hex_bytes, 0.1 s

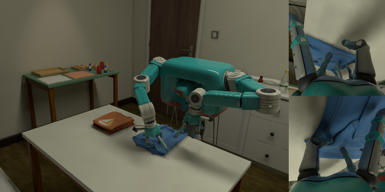R 80 632 1057, 25 95 19, 76 -31 57, 28, tips 0 -21 123, 94 0 111, 0 20 123, -96 0 108. L 248 564 1051, -7 99 11, 55 14 -82, 36, tips 0 24 123, 92 0 112, 0 -25 123, -96 0 109. Base. Camera 655, 1 33 94, 100 -3 0

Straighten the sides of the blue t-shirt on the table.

80182D80B800800800C75800800800800800800800800800800800800800800800800800800B6E800800800800800800800800800800800800800800800
